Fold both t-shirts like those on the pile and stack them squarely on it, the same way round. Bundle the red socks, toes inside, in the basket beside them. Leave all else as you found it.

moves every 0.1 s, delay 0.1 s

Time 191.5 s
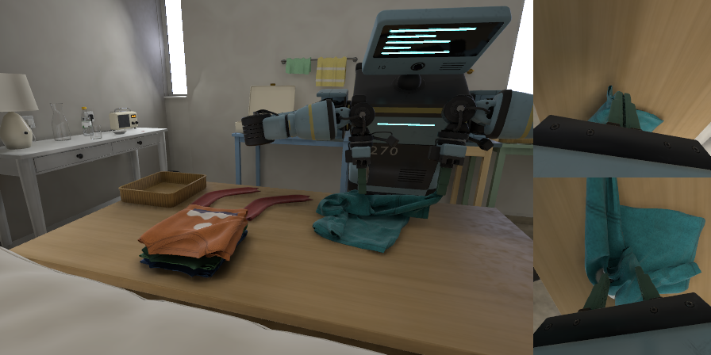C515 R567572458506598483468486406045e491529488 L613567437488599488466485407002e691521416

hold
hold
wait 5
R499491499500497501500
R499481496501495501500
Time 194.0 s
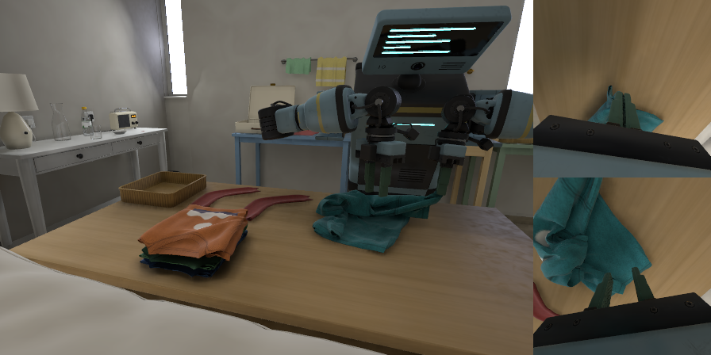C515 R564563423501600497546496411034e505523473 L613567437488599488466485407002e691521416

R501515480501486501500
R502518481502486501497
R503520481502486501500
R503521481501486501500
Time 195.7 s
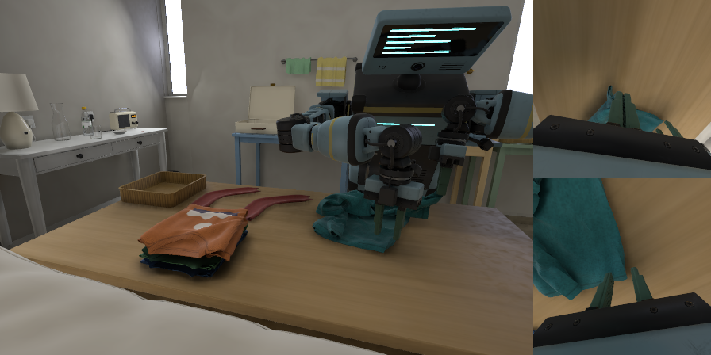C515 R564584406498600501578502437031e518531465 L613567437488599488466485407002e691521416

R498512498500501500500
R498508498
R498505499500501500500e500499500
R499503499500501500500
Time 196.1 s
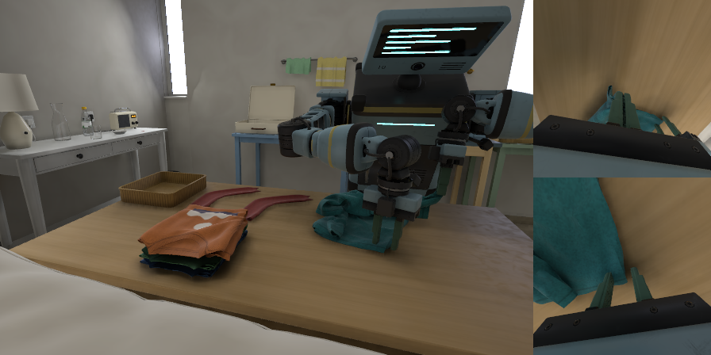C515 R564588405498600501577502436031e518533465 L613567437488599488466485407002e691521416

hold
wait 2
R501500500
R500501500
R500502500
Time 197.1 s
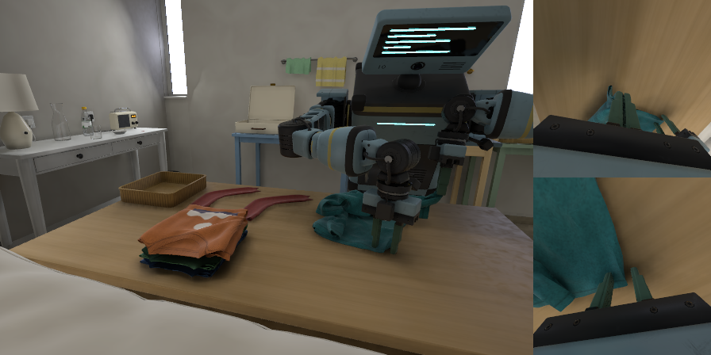C515 R563590405498600501576502435031e518533465 L613567437488599488466485407002e691521416

R500503500
R499502500500500500494
R499501501
R498501502500500500490
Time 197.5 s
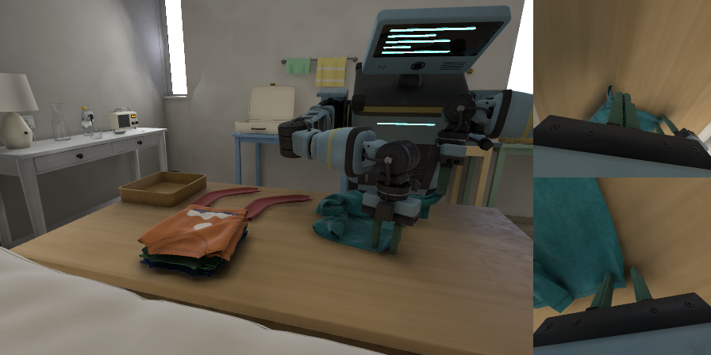C515 R563590405498600501576503435025e518533465 L613567437488599488466485407002e691521416

R498502502
R498502502500500500490
R497502502
R498502502500500500497
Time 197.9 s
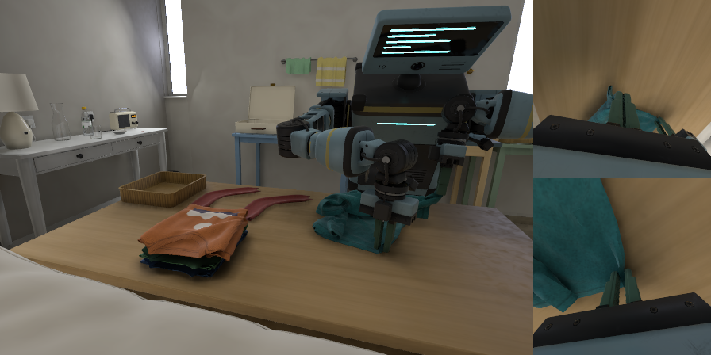C515 R562590406498600501576502435011e517534466 L613567437488599488466485407002e691521416

R498502502
R498503502500500500497
R497503502
R497502502
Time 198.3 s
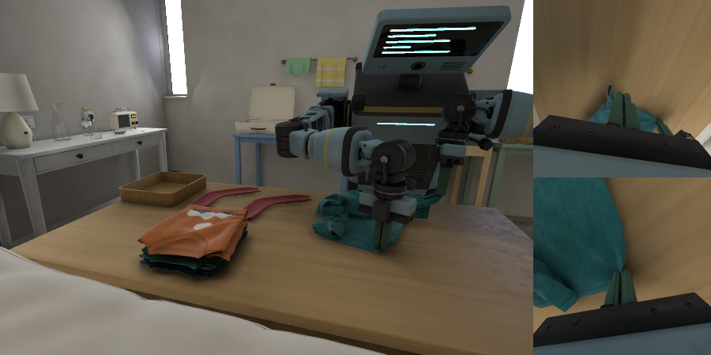C515 R562590407498600501576502435002e516534466 L613567437488599488466485407002e691521416

R497502503
R497503502
hold
R499502501
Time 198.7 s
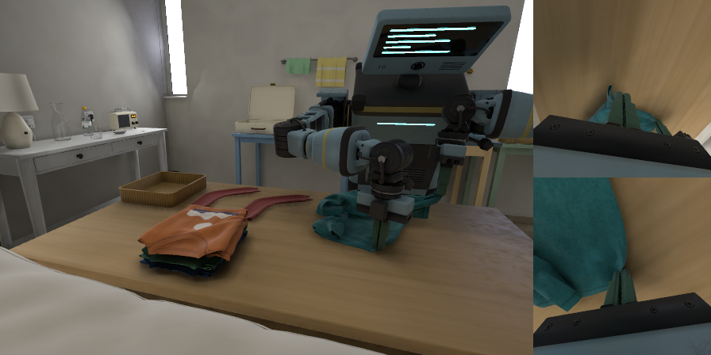C515 R561590407498600501576502435002e515534467 L613567437488599488466485407002e691521416

hold
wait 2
R499497501500502500500 L501495498
R497490502499505500500 L501490496499499500500
R496480504498508499500 L502483495
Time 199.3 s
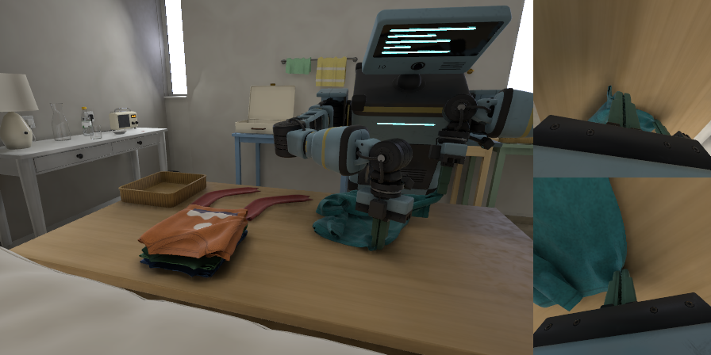C515 R560589408498600501575502434002e515534467 L613566437488598488467484407002e691520416

R495473507498511499500 L502478494498499500500
R494471508497512500500 L502476492498498500500
R494473509497512500500 L503477492498498500500
R494476510497512499500 L503478492498499499500
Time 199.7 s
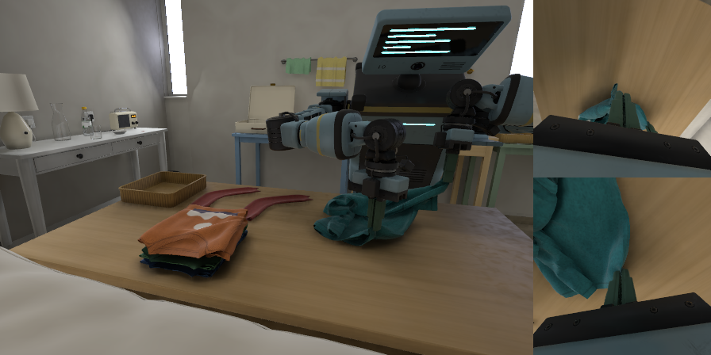C515 R558578411498600497563498422002e510529469 L614557434488598485469482407002e692515417

R493477510497512499500 L503479492498499500500
R492478512497513500500 L503479493497499500500
R492478514496514500500 L503480493496499501500
R491479516496514499500e484489513 L503481492496500501500e505486503
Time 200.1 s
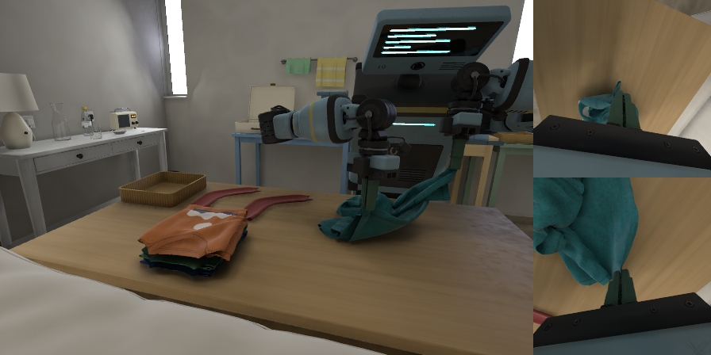C515 R555566416498600491544493411002e503525475 L615546430487597480470477407002e693509418

R490480518496513499500 L503481492496500501500
R490482519496513499500 L503481493496500501500
R490483520496514499500 L503482493496500501500
R491485520496514499500 L503484494496499501500
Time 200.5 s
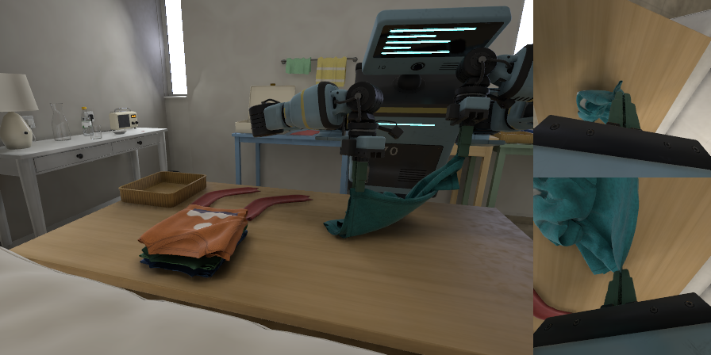C515 R551559424497599485527487405002e498522480 L617539427486596475471472409002e695505419

R492486520496514500500 L503485495496499501500
R493488520497514499500 L504486497496500501500e504490504
R495489520497514498500 L504487498497500500500e506486505
R496491520497514498500 L503488499497500499500e504485505
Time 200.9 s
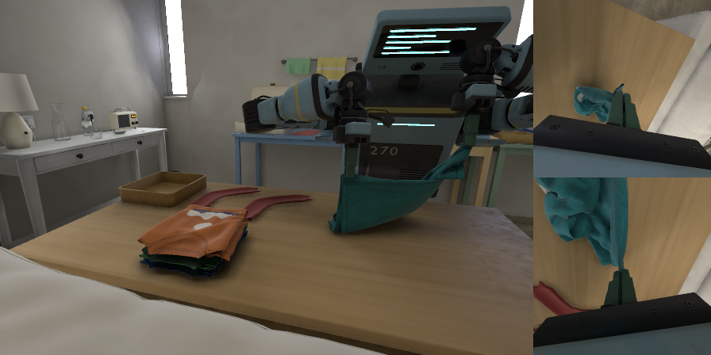C515 R548553434494598480503480402002e491519488 L618532425485594469472466410002e697500421

R496492520497514498500 L503489499497499499500e502484506
R497493521497514498500 L503490499497499499500
R498494521497513498500 L503490499497500499500
R499495518497512498500 L503492499497500499500
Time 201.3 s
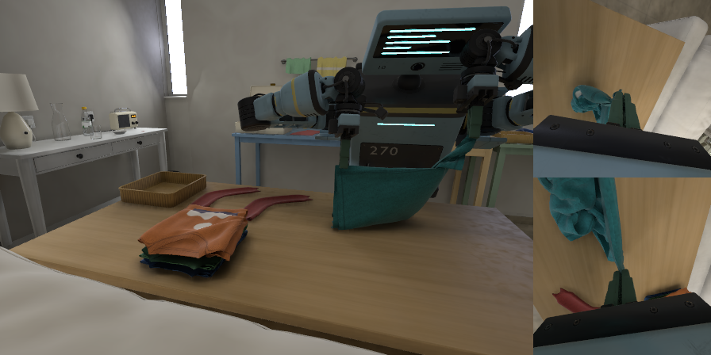C515 R547550442493597476485475404002e488518492 L619528425486593465472463412002e698495422

R499497515498510498500e494490511 L502494499497500500500
R500498512499507498500e495488510 L501496499498500500500
R500499508499505499500e497490507 L501498500
hold
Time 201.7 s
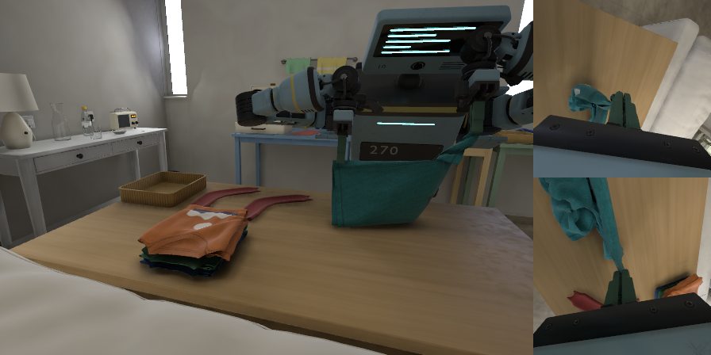C515 R547548448492596474471473408002e485514497 L620525424487592462472460413002e698493423

hold
R500500500
hold
hold
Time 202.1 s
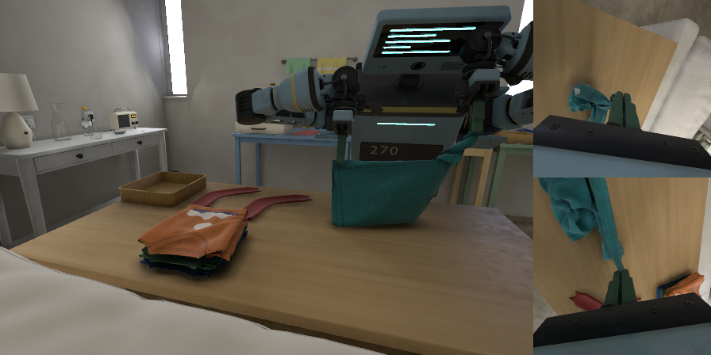C515 R547548448492596474470473409002e485513497 L620525424487592462472460413002e698493423

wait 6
B498500500
B491500500
L500499500499500500500 B480500500
B468500500
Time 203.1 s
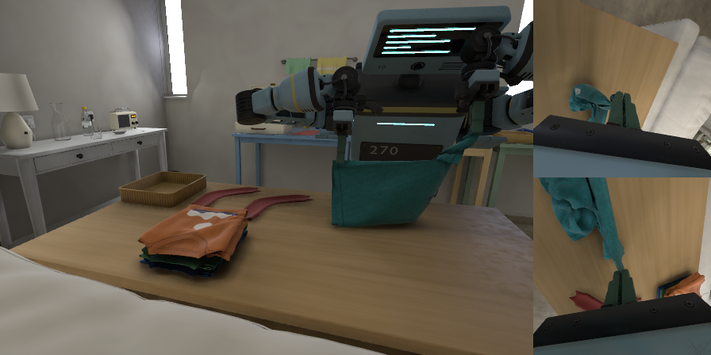C515 R547548449492596474470473408002e486513498 L621526425487592462472460413002e699493424

B457500500
L501499503 B449500500
B443500500
B438500500
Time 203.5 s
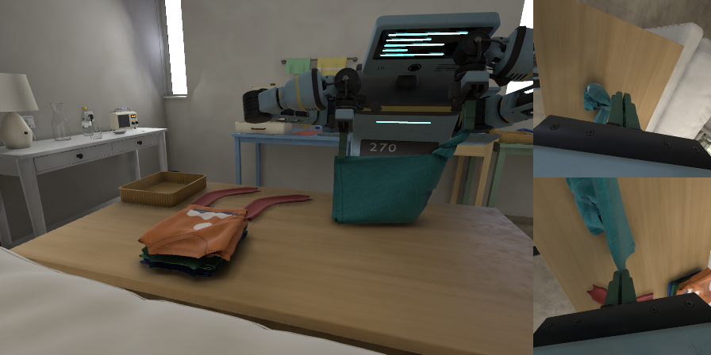C515 R552548466492596474470473408002e491513515 L626525442487591462471459413002e704493441

B435500500
B434500500
B436500500
B440500500
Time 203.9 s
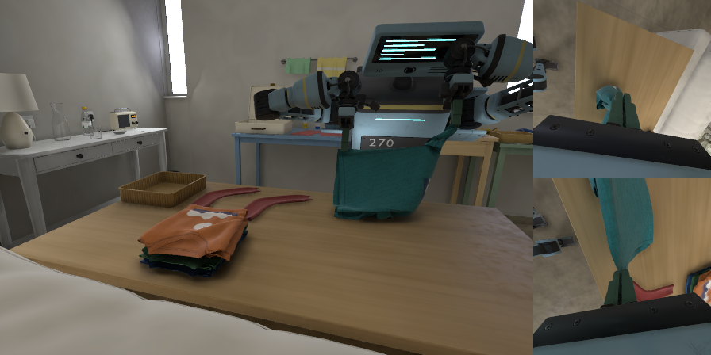C515 R562548497492596474470473408002e502513548 L636525473487591461471459413002e715493474

B445500500
B452500500
B461500500
B471500500
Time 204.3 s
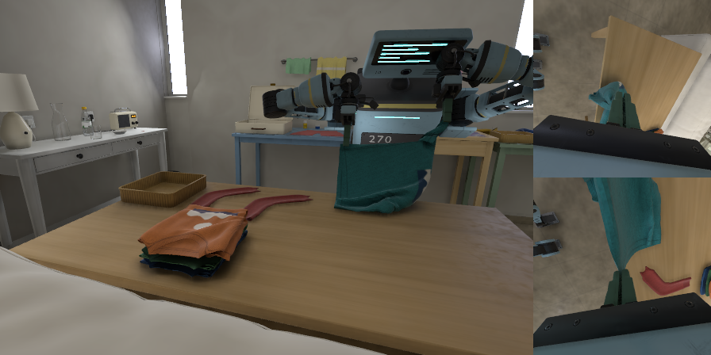C515 R569548517492596474470472409002e508513565 L643525493487591461472459413002e721493491

B482500500
B493500500
hold
hold
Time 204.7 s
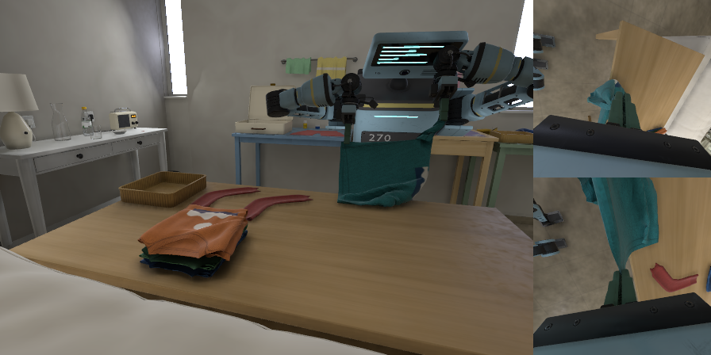C515 R572548526492596474470472409002e510513574 L645525502487591461472459413002e723493500

B499500500
hold
hold
hold
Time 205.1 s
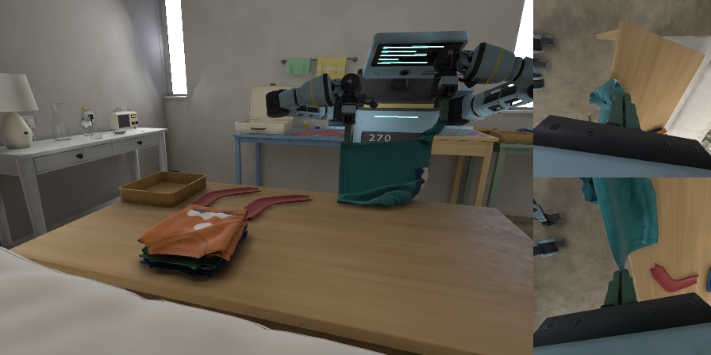C515 R572548525492596474470473408002e510513574 L645525501487591461472459413002e723493500

hold
hold
hold
hold
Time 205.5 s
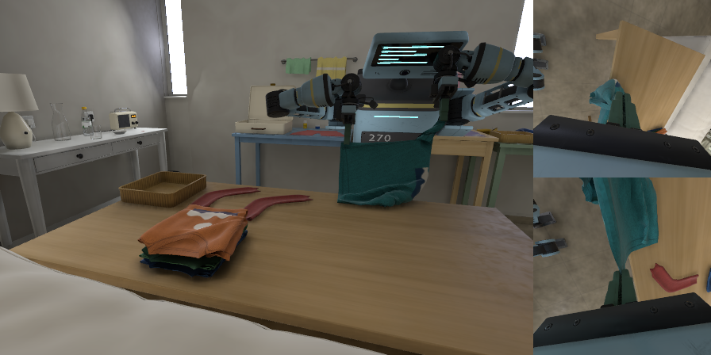C515 R572548525492596474470473408002e510513574 L645525501487591461471459413002e723493500

hold
hold
hold
hold
hold
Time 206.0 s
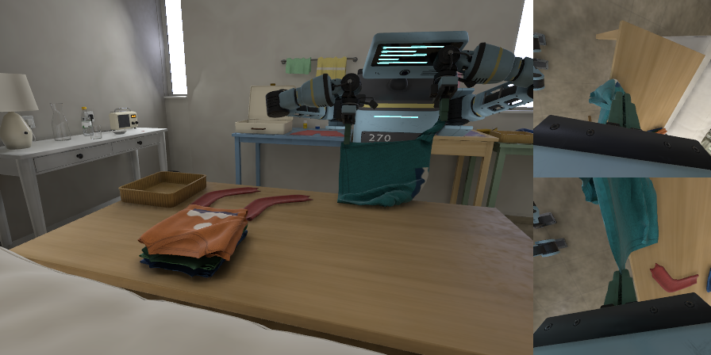C515 R572548525492596474470473408002e510513574 L645525501487591461471459413002e723493500

hold
hold
hold
hold
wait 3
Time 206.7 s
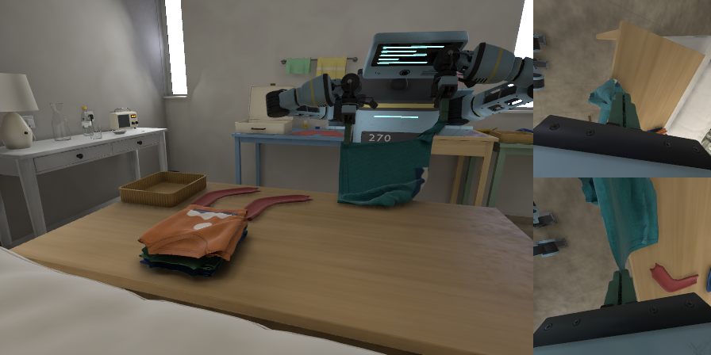C515 R572548525492596474470473408002e510513574 L645525501487591461471459413002e723493500

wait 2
R500497500 L500497500
R500492500e501501498 L500492500e497502497
R500486500e502499497 L500486501e495500496
R500482500e503495497 L500482500499500500500e495495497
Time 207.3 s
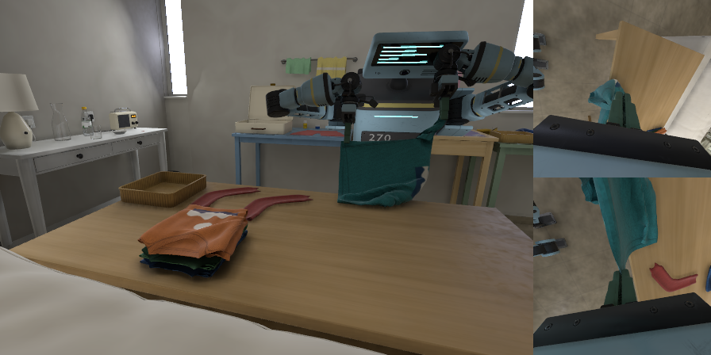C515 R572546525492596474470473408002e511513573 L645523501487591461471459413002e723493499

R501478500499500500500e503490498 L500478500e496490499
R501479500e503488499 L500479501e496488500
R500481501e502488499 L500481501e498488500
R499483500e502488500 L500482500e499488500
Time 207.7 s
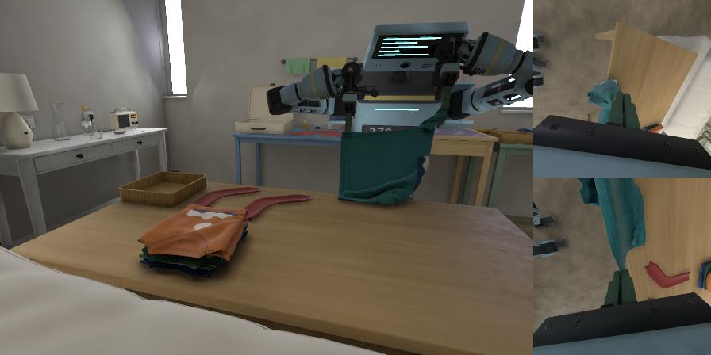C515 R572537525492596473470472409002e512509572 L645514501487591461471459414002e721489499

R500482500e502486500 L500482500e499487500
R501479500e503483500 L500480500e499485501
R500480500e502483501 L500480500e500484501
R500480500e502483502 L500479500e500483502
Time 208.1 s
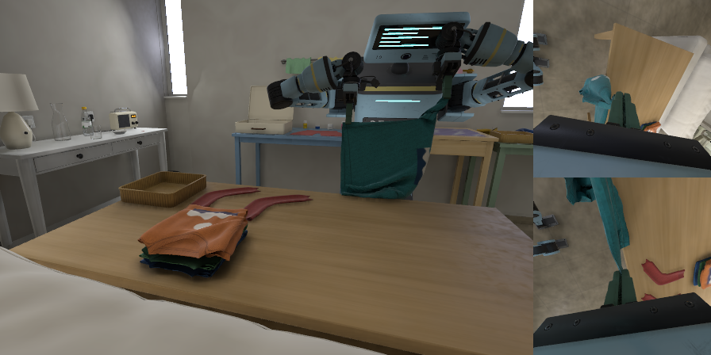C515 R572528525492596473470472409002e513501573 L645505501487591461471458414002e720482499

R500478500e502481502 L500478500499500501500e500482503
R500479500499500501500e502482502 L500479500e501483503
R500479500e502482503 L501479501e500482503
R500478500e502480504 L500478501e500480504
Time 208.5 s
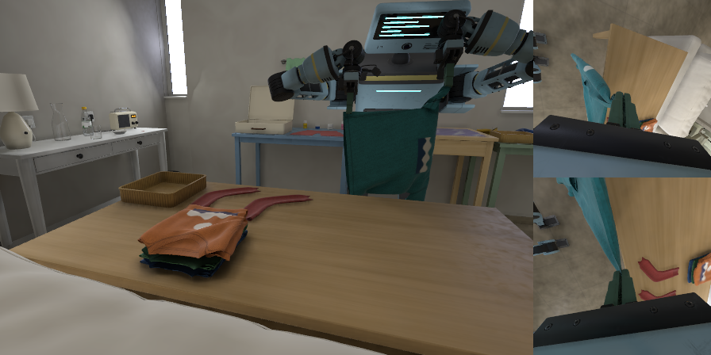C515 R572520525491596473470471409002e514495573 L645497501486591460472458414002e720476500

R500478500e502479505 L500478500e500479505
R500478501e503479505 L500478500e500480505
R500479501e503480506 L500479500e501481506
R501479500e503480507 L500479501e501480507
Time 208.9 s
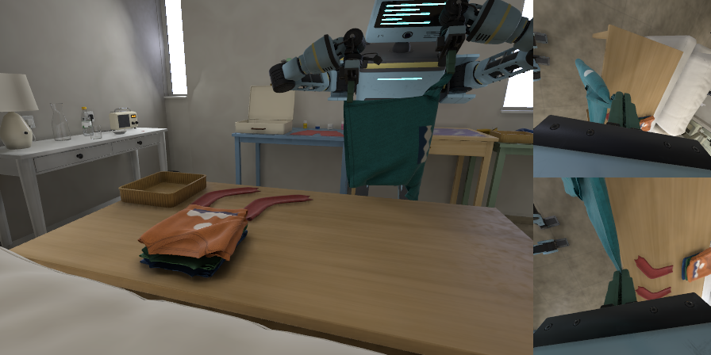C515 R572510525491596472471471409002e515486575 L645487502486591460472458414002e720467502

R501478500e504478508 L500478501e501479508
R500480500e504479509 L500480500e502481509
R500484500e505483510 L500484499e502485509
R500490499500500499500e505486511 L500490499e503488511
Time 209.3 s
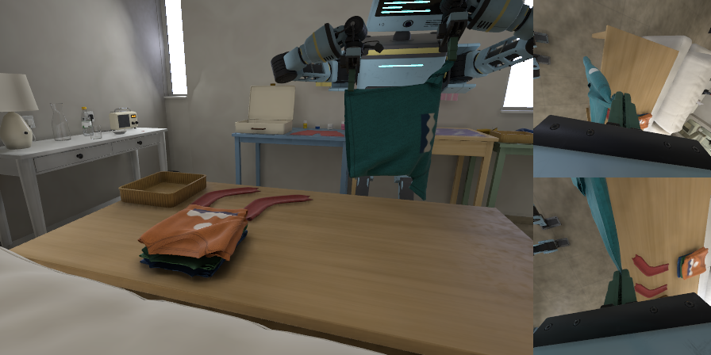C515 R572500525491596472471471409002e517477578 L645477502486590460472457414002e721458506

R500495499501500499500e505493508 L499495498501500500500e501494508
R499501500e503502502 L499501498e499503502
R500503499 L500503499501500499500
R500500499500500500500
